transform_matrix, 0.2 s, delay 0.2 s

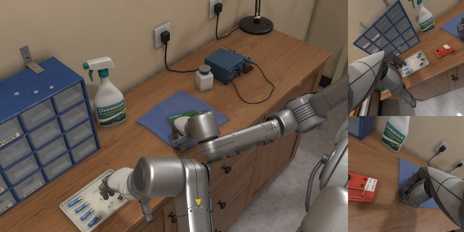R 583 19 18, 6 -3 -100, 88 -48 7, 7, tips 16 35 135, 25 58 136, 6 57 135, -11 57 132. L 484 338 162, 0 0 -100, -100 0 0, 104, tips 9 10 133, 25 -112 135, 6 -113 135, -11 -113 131. Base. Camera 93 648 904, 46 -56 -69, -79 -62 -2
right matrix: 0.476 0.877 0.064 0.583 0.879 -0.475 -0.030 0.019 0.004 0.071 -0.997 0.018; gripper: 0.007; thumb: 0.016 0.035 0.135; index: 0.025 0.058 0.136; middle: 0.006 0.057 0.135; ring: -0.011 0.057 0.132
left matrix: 0.001 -1.000 -0.002 0.484 -1.000 -0.001 -0.001 0.338 0.001 0.002 -1.000 0.162; gripper: 0.104; thumb: 0.009 0.010 0.133; index: 0.025 -0.112 0.135; middle: 0.006 -0.113 0.135; ring: -0.011 -0.113 0.131
base: 0.000 0.000 0.000

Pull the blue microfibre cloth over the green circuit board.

right matrix: 0.477 0.876 0.066 0.586 0.879 -0.476 -0.033 0.016 0.002 0.074 -0.997 0.014; gripper: 0.000; thumb: 0.018 0.046 0.135; index: 0.025 0.051 0.135; middle: 0.006 0.051 0.136; ring: -0.011 0.051 0.132
left matrix: 0.001 -1.000 -0.001 0.484 -1.000 -0.001 0.000 0.338 0.000 0.001 -1.000 0.162
